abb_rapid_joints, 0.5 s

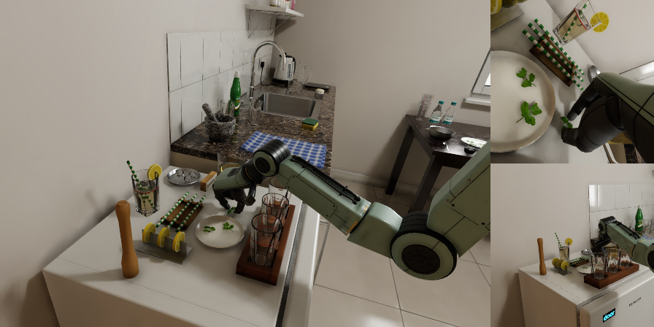R joints 19 9 98 -11 -67 -12, 605 -219 20, -6 -31 -95, 98 -21 0, 6, tips 19 37 148, 21 73 150, 8 52 84, -13 50 75. Torso joints 714. Camera 407 459 527, 22 -87 -45, -95 -29 9
MoveAbsJ [18.6,8.9,97.6,-11.5,-67.2,-12.0], vmax, fine, tool0;
g_MoveTo 6.4;
Set_thumb [18.7,37.3,148.3];
Set_index [21.0,73.2,149.8];
Set_middle [8.2,52.3,83.6];
Set_ring [-13.3,49.5,74.6];
Set_torso [714.1];

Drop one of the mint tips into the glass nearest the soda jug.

MoveAbsJ [21.2,10.6,95.3,-3.8,-65.1,-23.2], vmax, fine, tool0;
g_MoveTo 3.3;
Set_thumb [19.4,40.1,148.0];
Set_index [20.7,71.8,149.4];
Set_middle [8.1,52.3,83.4];
Set_ring [-13.3,49.4,74.9];
